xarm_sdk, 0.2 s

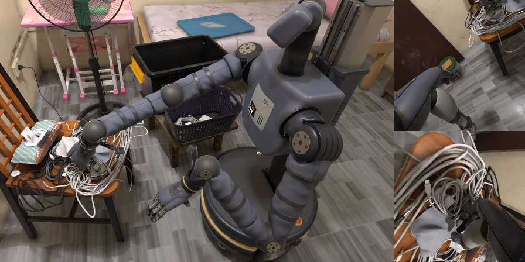R 719 -151 496, 6 -77 -63, 62 52 -58, 7, tips 15 31 124, 15 61 125, 6 43 74, -10 41 66, -21 39 60. L 455 160 515, 0 0 -100, -100 0 0, 96, tips 15 12 123, 21 -106 124, 4 -106 125, -13 -107 122, -28 -104 102. Camera 540 626 1317, -23 -69 -69, -96 26 6
right.set_servo_cartesian([719.2, -150.9, 496.4, -137.2, 30.7, 155.4])
right.set_gripper_position(60)
right.move_thumb(14.9, 30.7, 124.5)
right.move_index(15.5, 61.4, 124.6)
right.move_middle(6.1, 43.4, 74.1)
right.move_ring(-9.8, 40.7, 65.8)
right.move_little(-21.4, 38.9, 59.5)
left.set_servo_cartesian([455.4, 160.2, 514.7, -180.0, 0.0, -90.0])
left.set_gripper_position(850)
left.move_thumb(15.1, 12.0, 123.1)
left.move_index(21.1, -105.7, 124.2)
left.move_middle(4.0, -106.2, 125.3)
left.move_ring(-12.5, -106.9, 121.5)
left.move_little(-28.2, -104.4, 102.2)

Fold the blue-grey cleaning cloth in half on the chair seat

right.set_servo_cartesian([720.2, -154.7, 494.9, -141.9, 26.2, 148.1])
right.set_gripper_position(70)
right.move_thumb(14.7, 30.9, 124.4)
right.move_index(14.5, 65.4, 125.6)
right.move_middle(6.0, 43.3, 74.1)
right.move_ring(-9.9, 40.7, 65.9)
right.move_little(-21.2, 39.3, 59.7)
left.set_servo_cartesian([455.7, 159.9, 514.4, -180.0, 0.0, -90.0])
